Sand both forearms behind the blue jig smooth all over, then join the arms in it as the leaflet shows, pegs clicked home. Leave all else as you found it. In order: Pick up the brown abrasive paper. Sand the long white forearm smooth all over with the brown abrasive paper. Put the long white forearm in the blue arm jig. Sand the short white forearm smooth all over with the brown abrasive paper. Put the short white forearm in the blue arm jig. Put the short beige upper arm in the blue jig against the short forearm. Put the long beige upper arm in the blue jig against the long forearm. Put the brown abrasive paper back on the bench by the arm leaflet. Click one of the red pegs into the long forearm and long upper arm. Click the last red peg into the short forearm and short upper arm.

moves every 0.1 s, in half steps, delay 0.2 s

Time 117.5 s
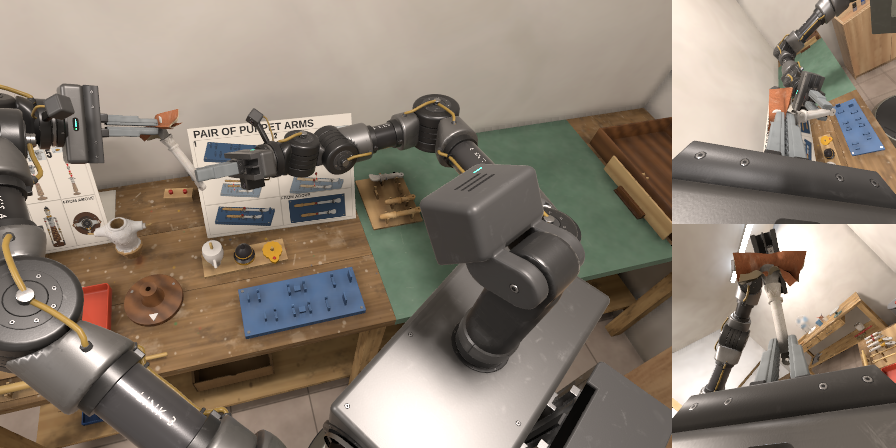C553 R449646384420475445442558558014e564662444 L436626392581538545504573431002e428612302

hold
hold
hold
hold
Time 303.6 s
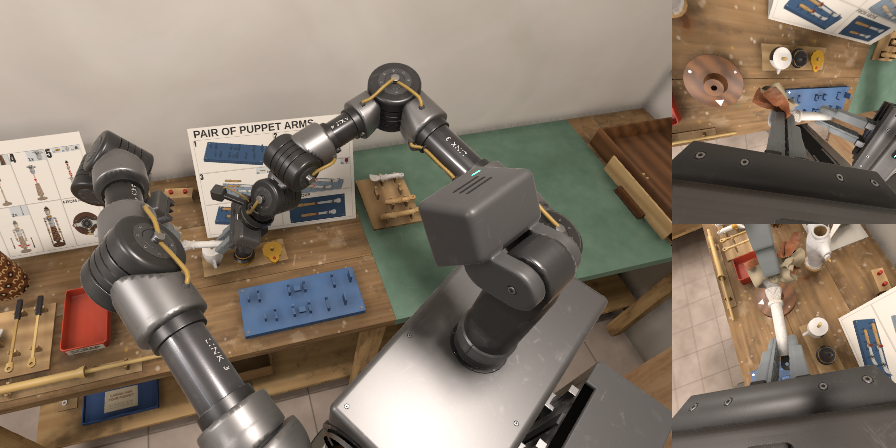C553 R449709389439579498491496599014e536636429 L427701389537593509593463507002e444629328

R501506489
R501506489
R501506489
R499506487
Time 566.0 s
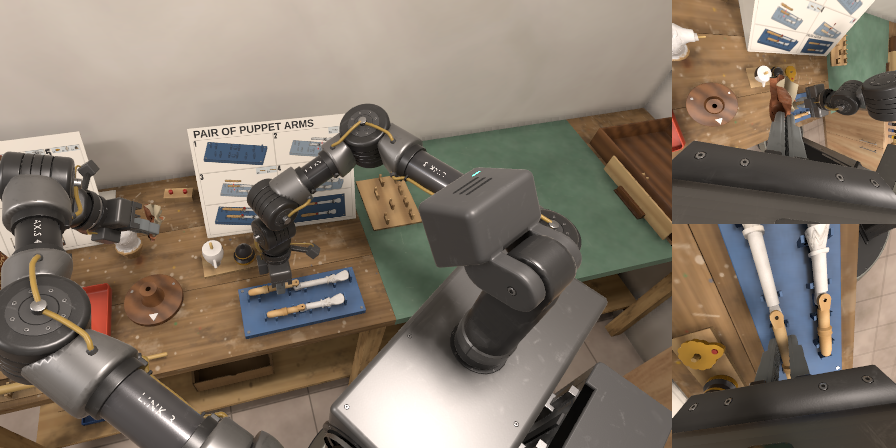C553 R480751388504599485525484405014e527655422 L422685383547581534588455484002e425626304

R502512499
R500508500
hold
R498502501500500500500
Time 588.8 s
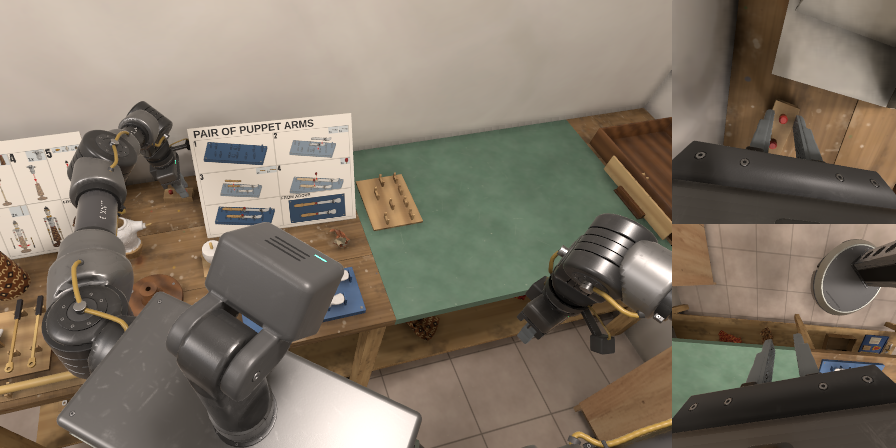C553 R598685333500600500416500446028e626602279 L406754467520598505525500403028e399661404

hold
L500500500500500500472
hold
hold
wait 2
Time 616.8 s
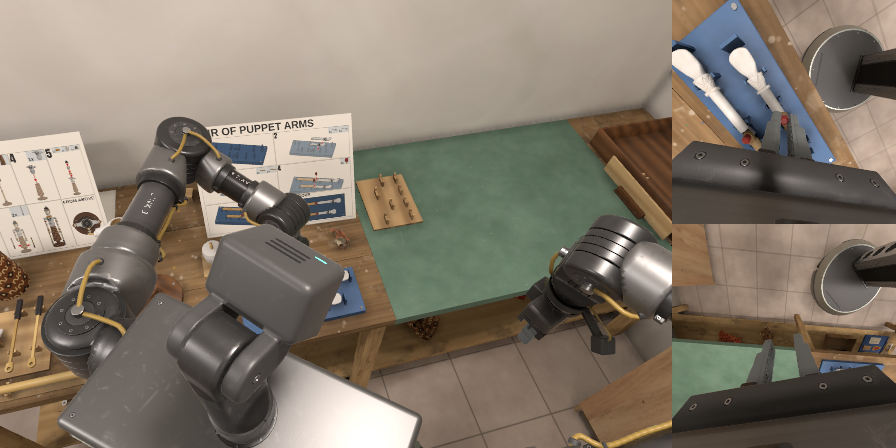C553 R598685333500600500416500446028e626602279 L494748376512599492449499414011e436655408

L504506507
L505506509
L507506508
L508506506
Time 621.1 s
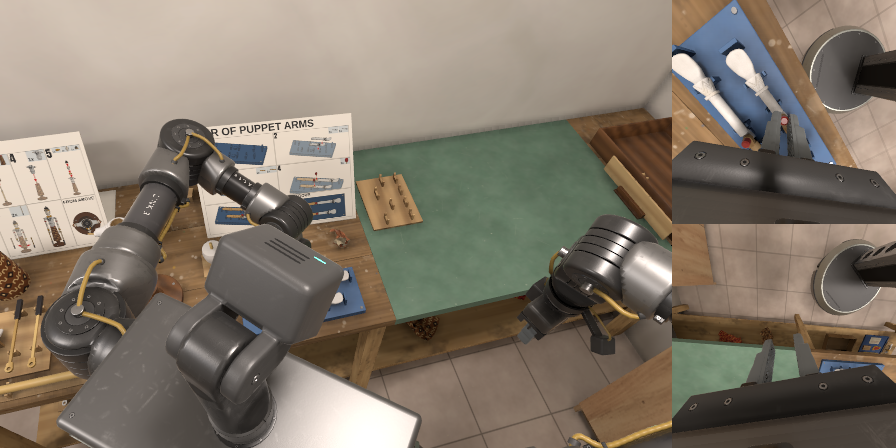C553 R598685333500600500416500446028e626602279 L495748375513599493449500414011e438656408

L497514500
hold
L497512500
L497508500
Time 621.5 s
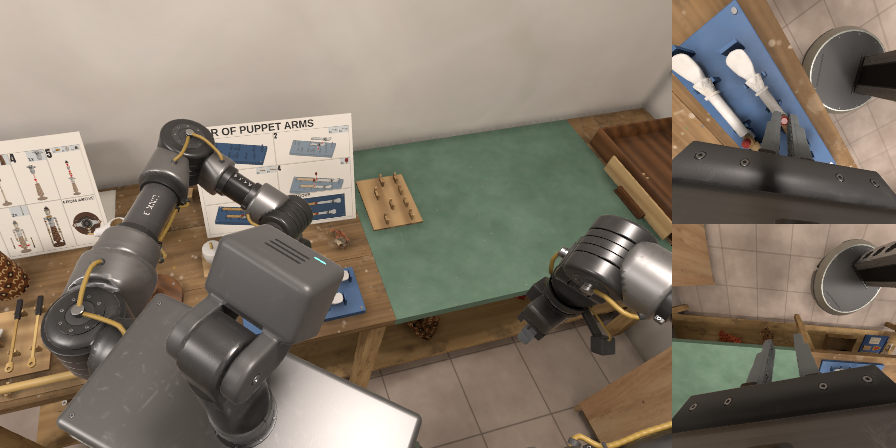C553 R598685333500600500416500446028e626602279 L495748375513599493449501414011e438656408

L497506500
hold
hold
hold
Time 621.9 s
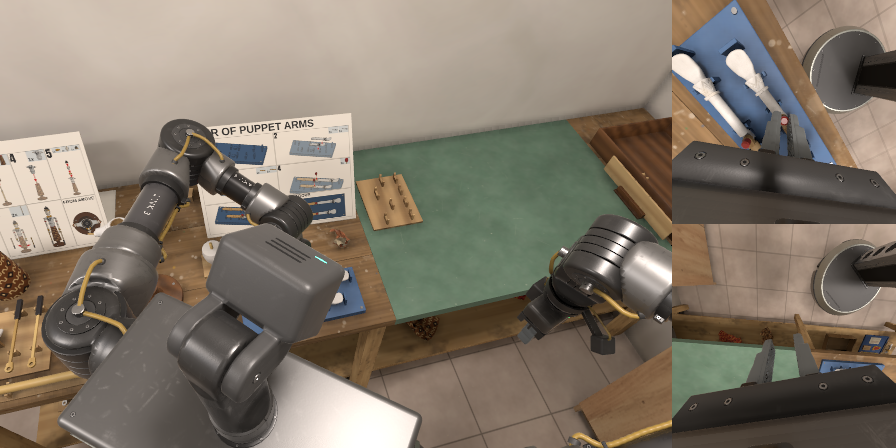C553 R598685333500600500416500446028e626602279 L495748375513599493449501414011e438656408

hold
L498506501
hold
L499506498
L497506497
L494506500
L496506501
hold
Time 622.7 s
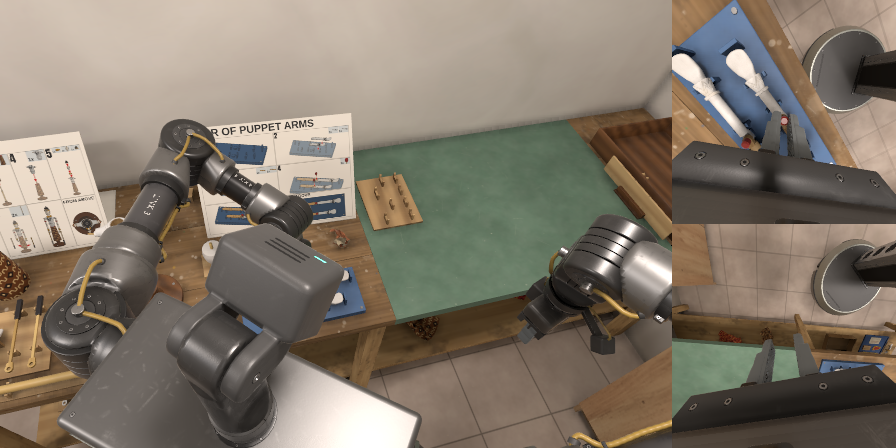C553 R598685333500600500416500446028e626602279 L495748375513599493449501414011e438656408

hold
L497504503
L498506504
L500506503
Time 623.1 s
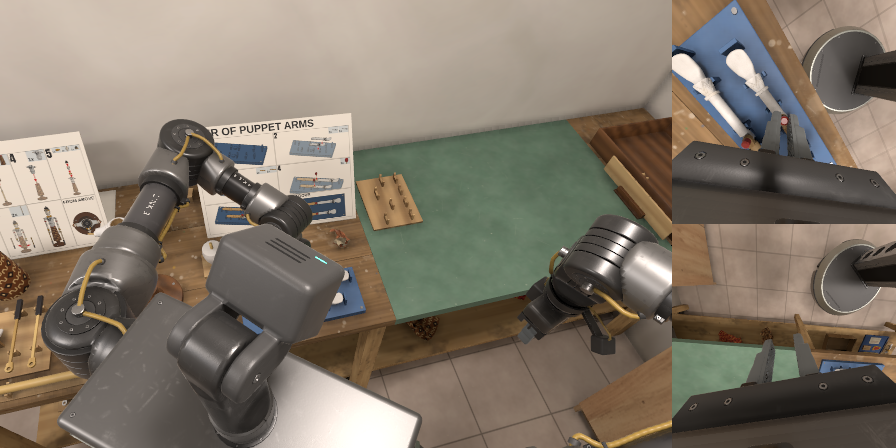C553 R598685333500600500416500446028e626602279 L495748375513599493449500414011e437656408

L501506502
hold
L502506499
L503506497
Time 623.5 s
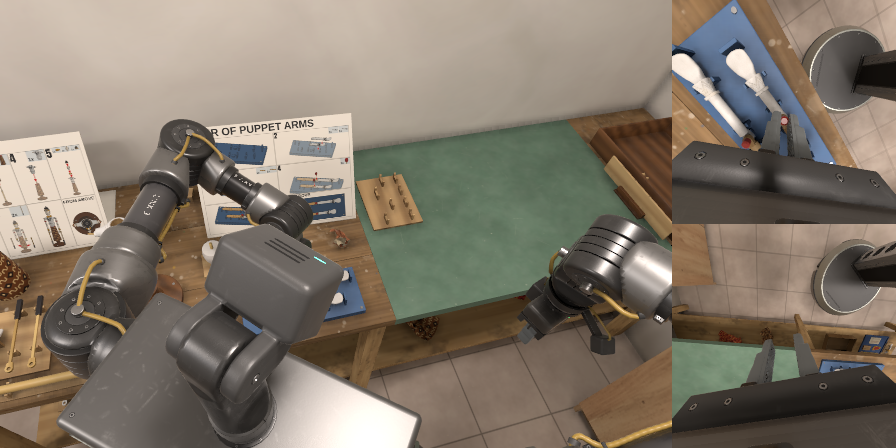C553 R598685333500600500416500446028e626602279 L495748375512599493449500414011e438656408

hold
L502504496
hold
L500504494
L498504494
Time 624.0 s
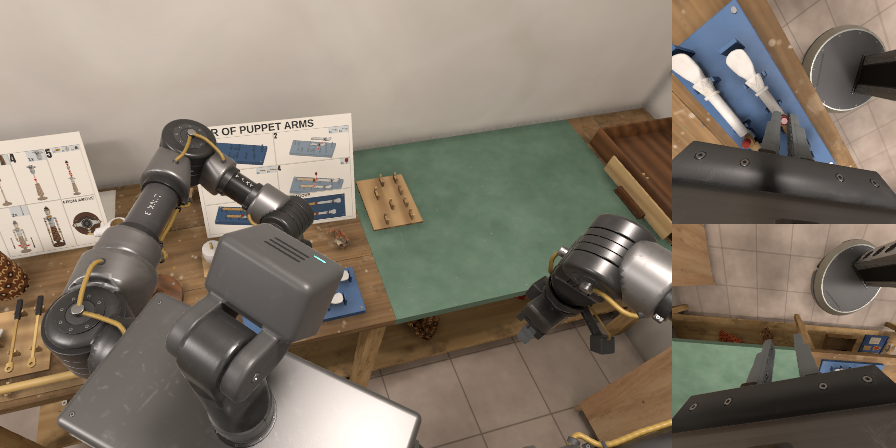C553 R598685333500600500416500445028e626602279 L495748375512599493449501414011e439656408

hold
L496506495
L495506497
hold
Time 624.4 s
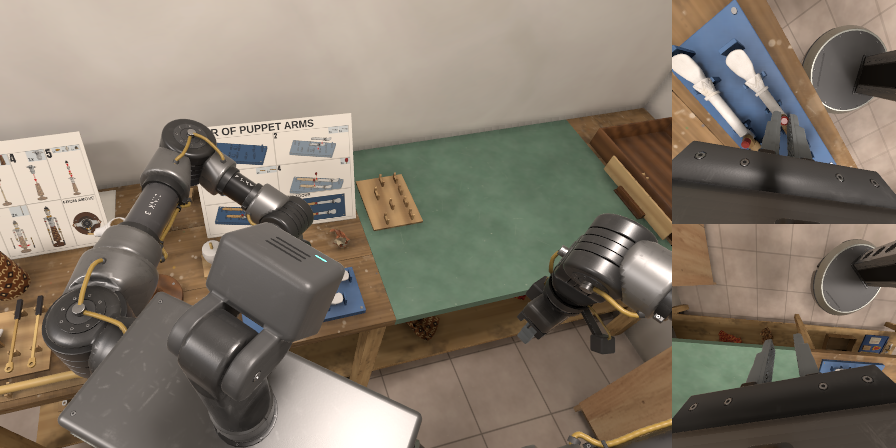C553 R598685333500600500416500446028e626602279 L495748375513599494449501414011e438656408

L493506498
L493506501
hold
L494506502
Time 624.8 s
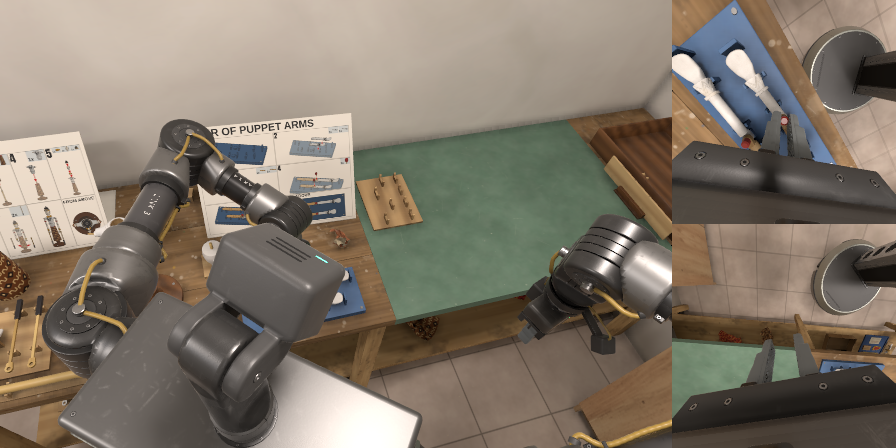C553 R598685333500600500416500446028e626602279 L495748375513599493449501414011e437656408

L495506504
L498506507
L500506506
L502506506
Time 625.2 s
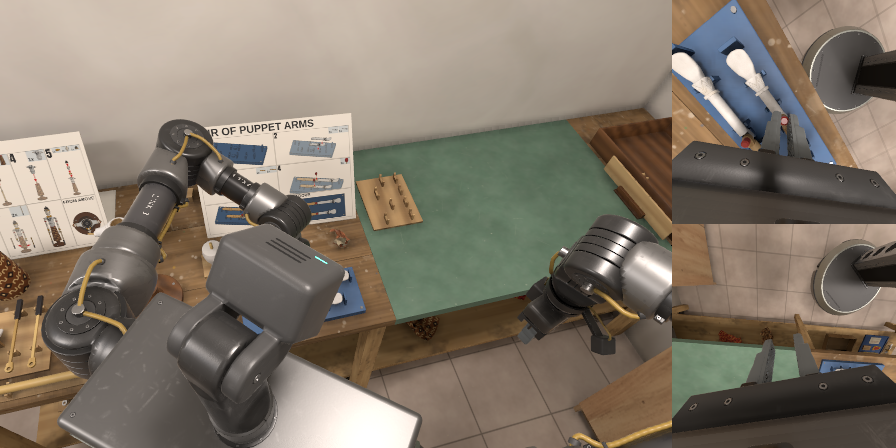C553 R598685333500600500416500446028e626602279 L495748375513599492449500414011e437657408

L504506505
L507506505
L508506503
L507506499
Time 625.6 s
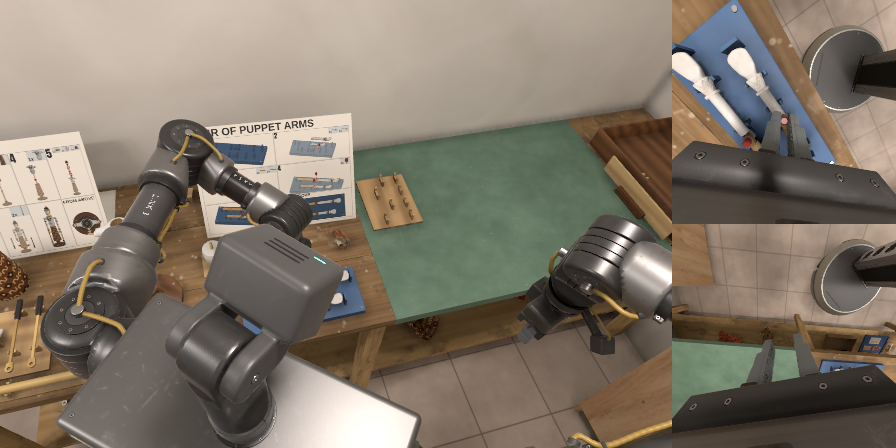C553 R598685333500600500416500445028e626602279 L495748375512599492449500414011e438656408

L506504498
L505504496
L503504495
L501506492
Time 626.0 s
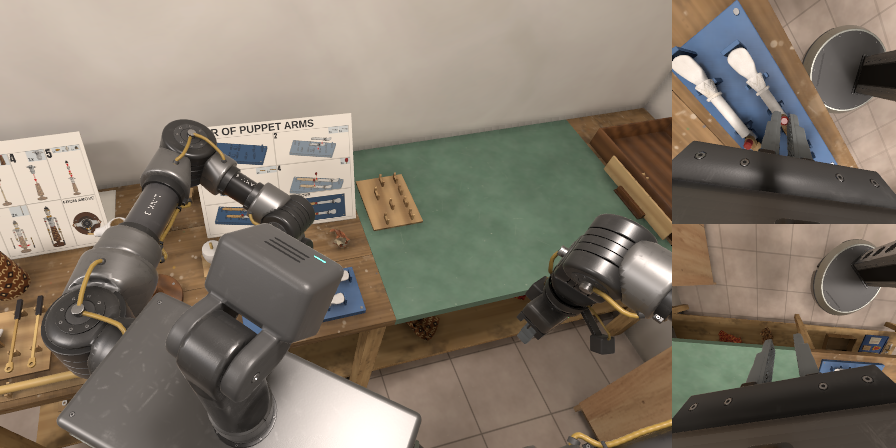C553 R598685333500600500416500445028e626602279 L496748375512599493449500414011e439656408

L501506492
L499504490
L498504489
L495506488
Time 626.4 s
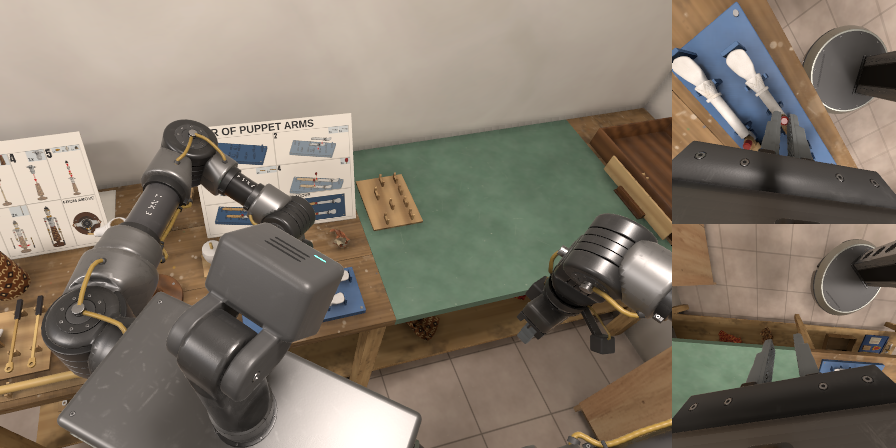C553 R598685333500600500416500446028e626602279 L496748375512599494449501414011e439656408

hold
L492506488
L490506485
L489506488
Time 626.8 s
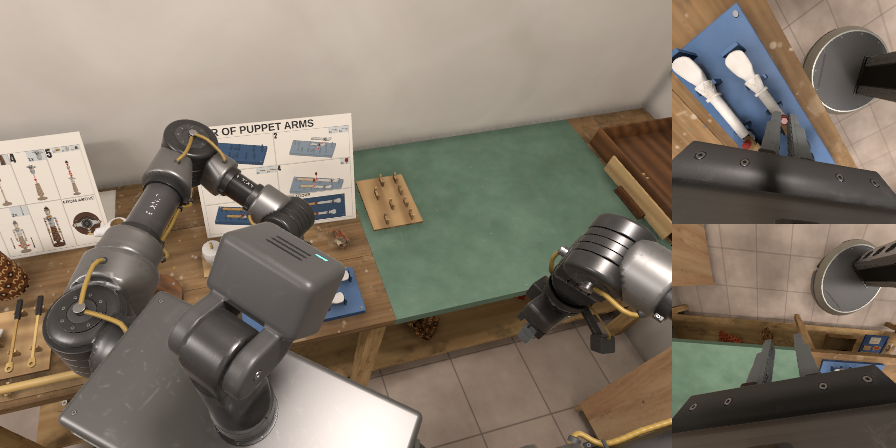C553 R598685333500600500416500446028e626602279 L496748375513599495449502414011e439657408

L492506491
L495506494
hold
hold
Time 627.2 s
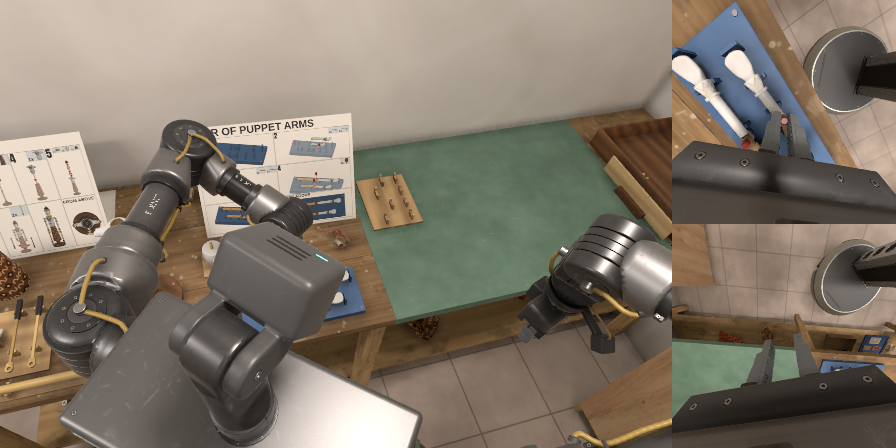C553 R598685333500600500416500446028e626602279 L495748375513599494449502414011e438657408

hold
L496506495
L495506497
L494506500
L494506502
hold
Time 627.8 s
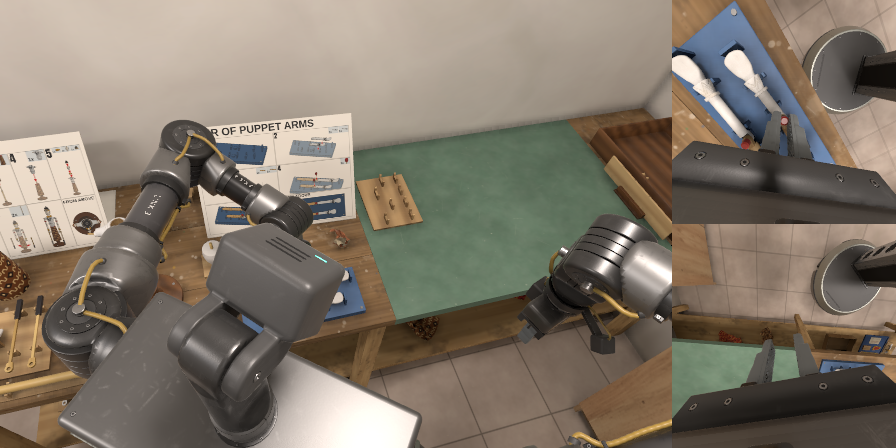C553 R598685333500600500416500446028e626602279 L495748375513599493449501414011e438657408

L495506504
hold
hold
hold
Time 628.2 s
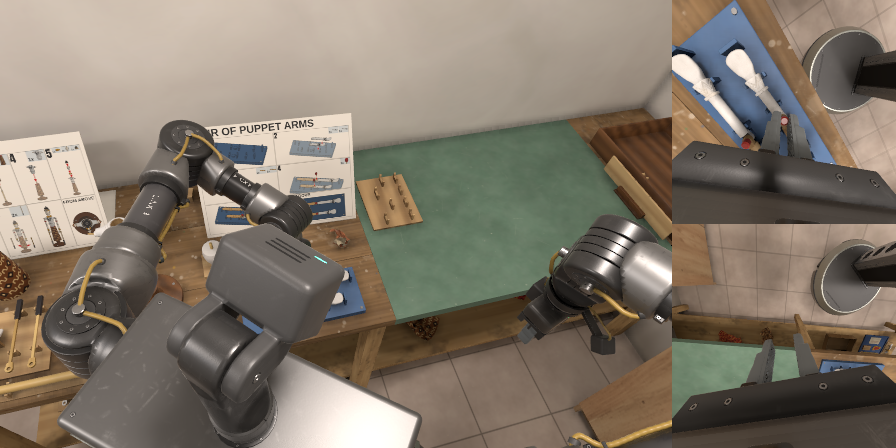C553 R598685333500600500416500446028e626602279 L495749375513599492449500414011e437657408

hold
hold
L496502501
L496500501501500502513
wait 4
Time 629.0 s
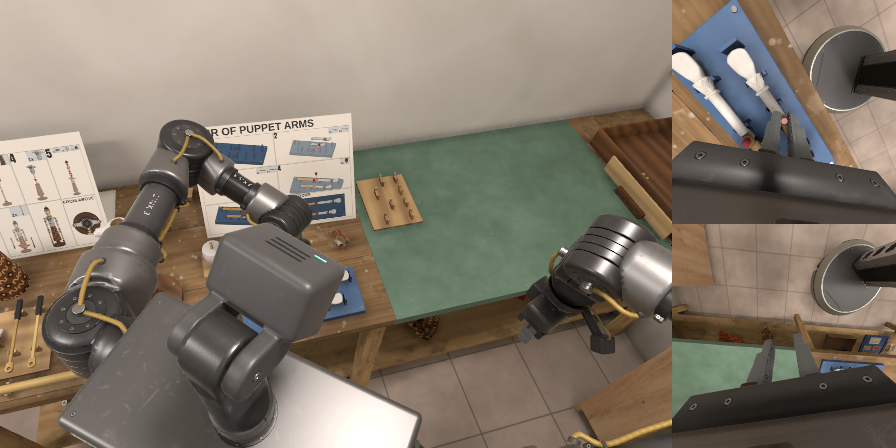C553 R598685333500600500416500446028e626602279 L495749375512599493449500414021e437657408

hold
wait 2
L501498502
L503496503
hold
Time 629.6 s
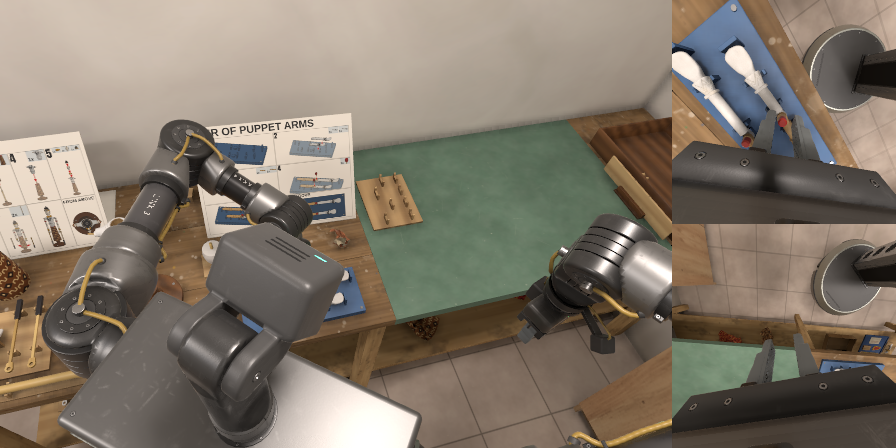C553 R598685333500600500416500446028e626602279 L495748375512599493449500414024e438657408

hold
hold
L500500500500500500476
hold
hold
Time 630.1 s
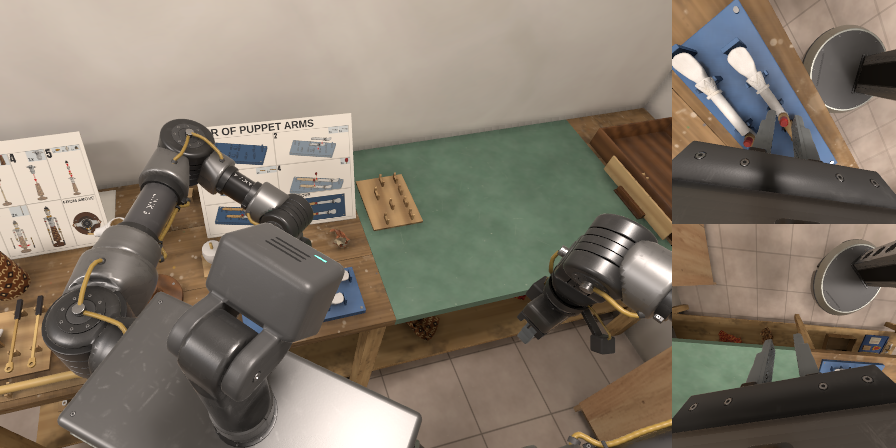C553 R598685333500600500416500446028e626602279 L495748376512599493449500414020e438656408

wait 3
L500504500
L500508500
L500514500
L500514500
L500514500
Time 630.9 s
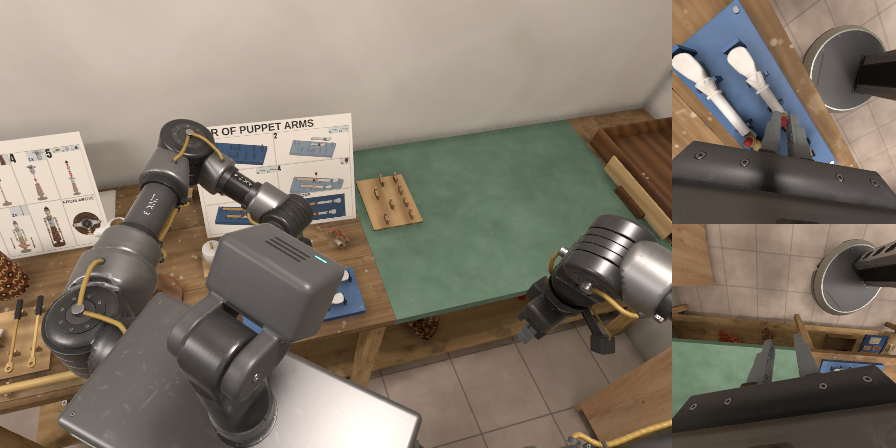C553 R598685333500600500416500446028e626602279 L495748376512599493449500414011e438657408

hold
hold
L500510500
L500510500
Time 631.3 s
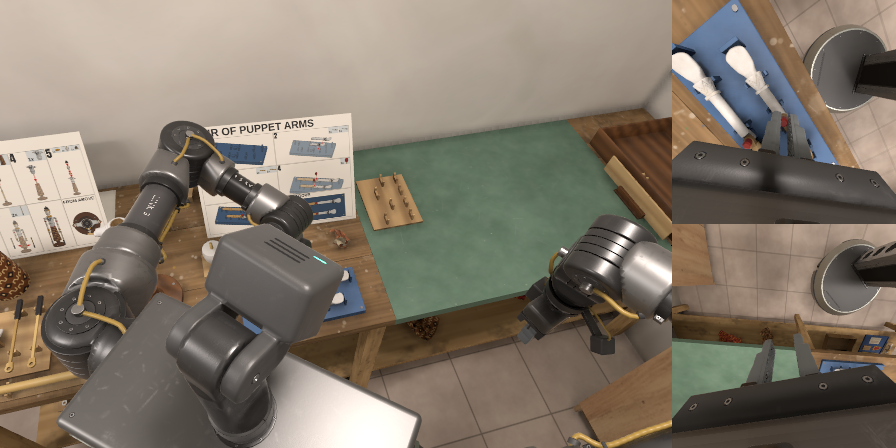C553 R598685333500600500416500445028e626602279 L495749376512599493449500414011e438657408

L500512500
hold
L500514500
hold
hold
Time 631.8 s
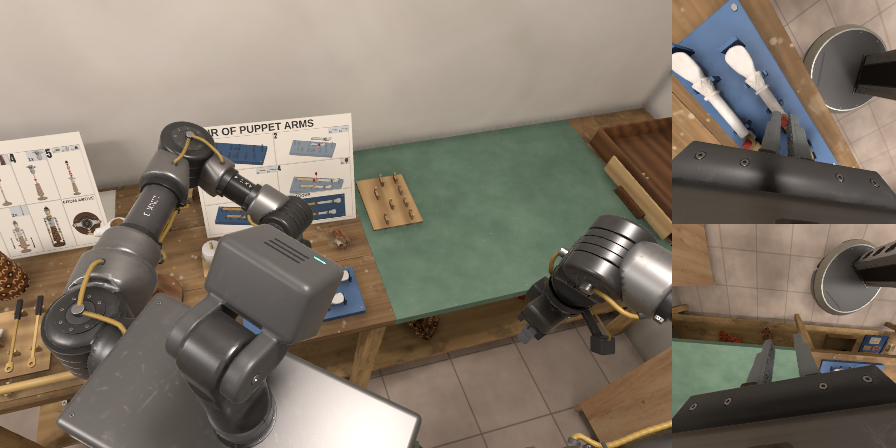C553 R598685333500600500416500446028e626602279 L495750376513599493449501414011e438658408

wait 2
L500510500
L500504500
L500500500
L500496500
L500494500
hold
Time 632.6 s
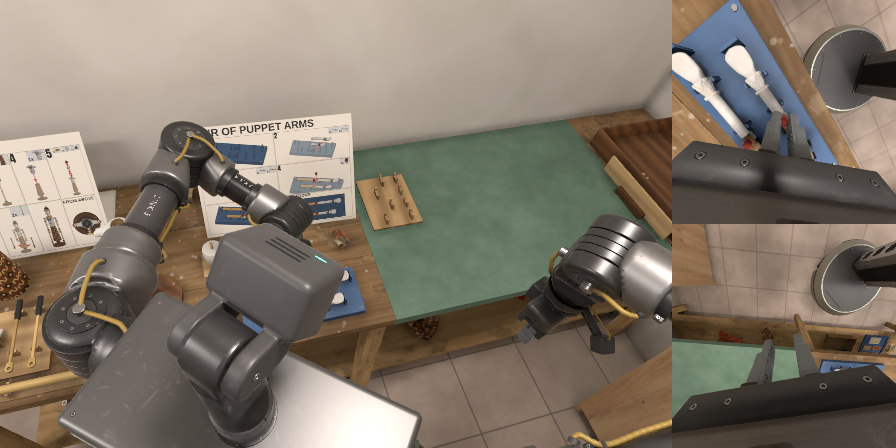C553 R598685333500600500416500446028e626602279 L495749376512599493449500414011e438657408

hold
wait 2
L499504498
L499506498
hold
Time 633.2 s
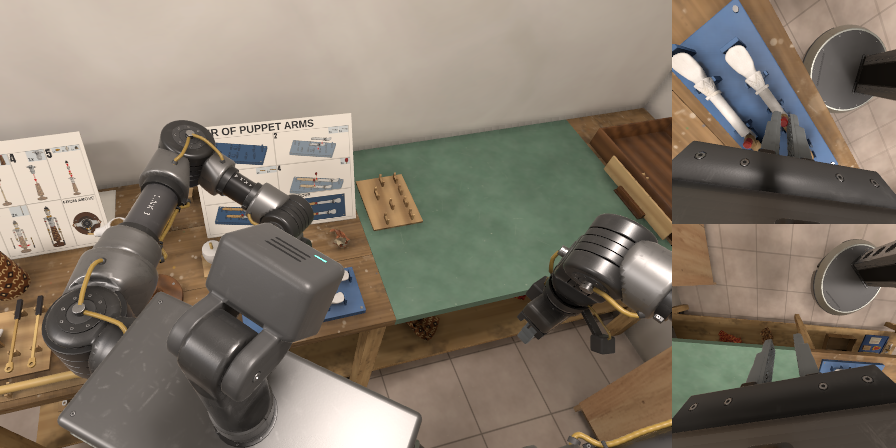C553 R598685333500600500416500446028e626602279 L495749376512599493449500414011e438657408

L500502500500500500519
hold
hold
hold
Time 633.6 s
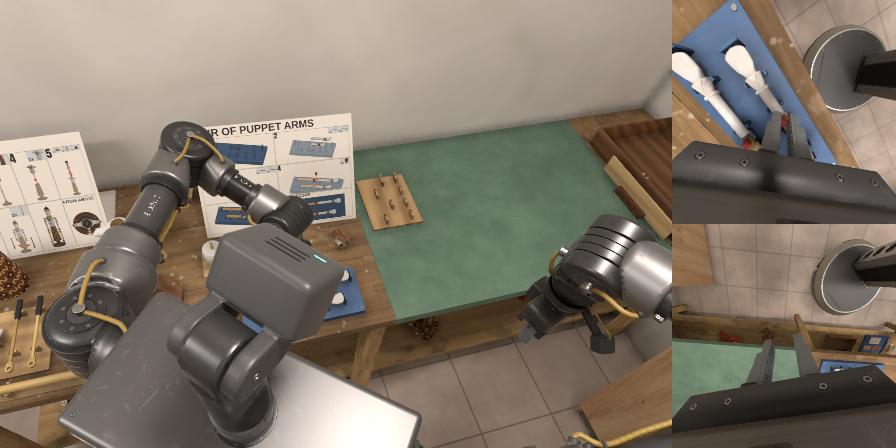C553 R598685333500600500416500446028e626602279 L495750375512599493449500414013e438658408

hold
hold
L500490500
L500478500
L500456500
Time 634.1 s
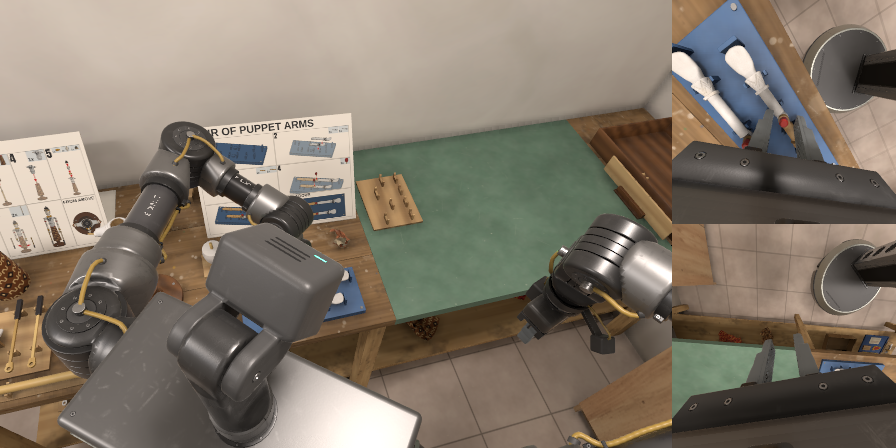C553 R598685333500600500416500446028e626602279 L495749375512599493449500414030e438657408

L500438500
L498412504
L492392507e479412500
L488378508e472398495
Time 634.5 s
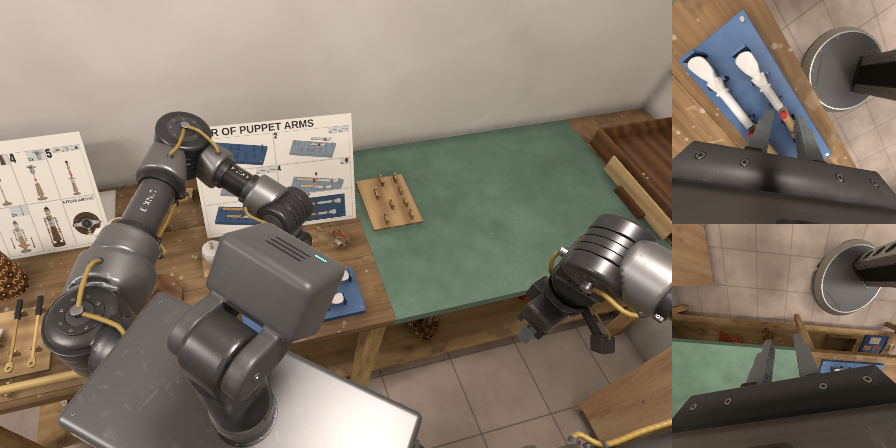C553 R598685333500600500416500446028e626602279 L495738376512599493449500414030e437649408

L487378506e468400491
L488402505e472424490
L493434504e478448493
L497470503
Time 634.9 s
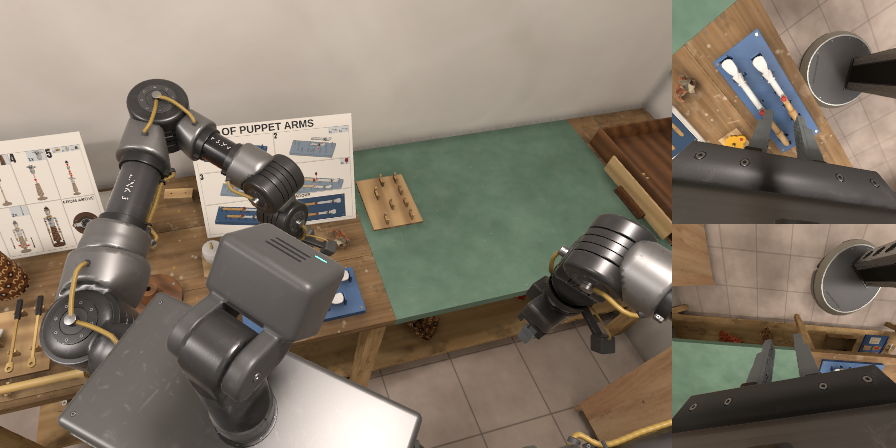C553 R598685333500600500416500446028e626602279 L492715377513599493449501414030e431630407

hold
L500500500
hold
hold
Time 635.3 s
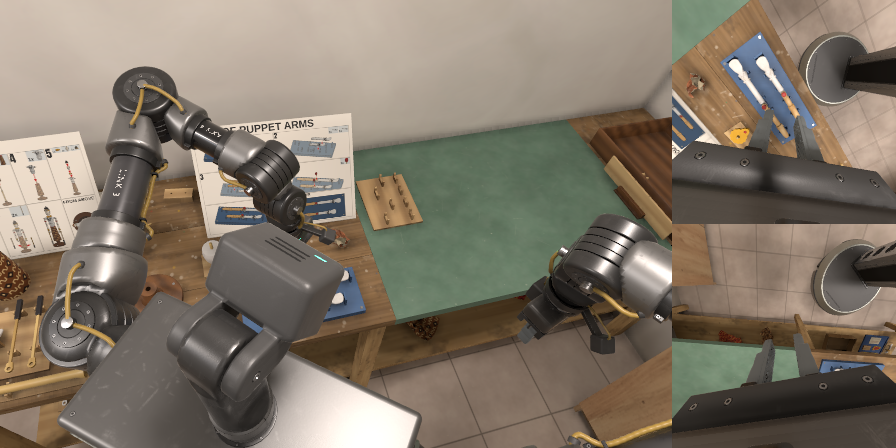C553 R598685333500600500416500446028e626602279 L492711377512599493449500414030e430627406

hold
hold
hold
hold
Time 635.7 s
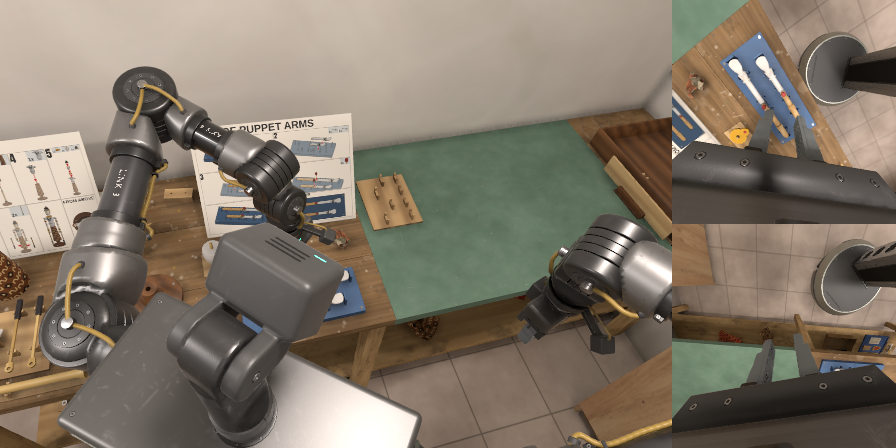C553 R598685333500600500416500446028e626602279 L492711377512599493449500414030e430627406

hold
hold
hold
hold
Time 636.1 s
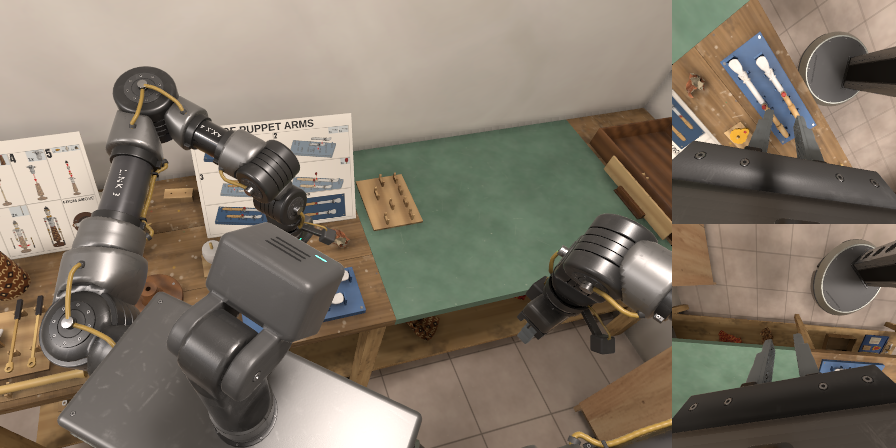C553 R598685333500600500416500446028e626602279 L492711377512599493449500414030e430627406

done
